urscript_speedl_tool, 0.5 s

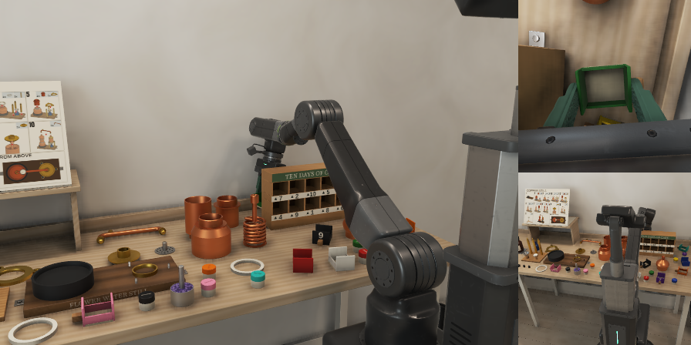R 17 434 1495, -21 97 -15, -58 0 82, 57. Base. Camera 506, 0 23 97, 100 0 0

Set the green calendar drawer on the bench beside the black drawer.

speedl(in_tool([0.033, 0.000, -0.129, 0.00, 0.00, 0.00]), a=5)
rq_move(130)
set_base([0.000, 0.000, 0.000])
